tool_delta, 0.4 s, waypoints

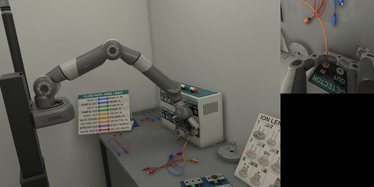R 226 610 1344, 30 93 -21, -48 34 81, 0, tips 0 -12 159, 30 96 176, 0 8 161, -30 95 176. Base. Camera 689, -3 25 97, 99 11 0

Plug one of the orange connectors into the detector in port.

R500501500500499499500t500503496i500517491m500493493r500517491 B501500501
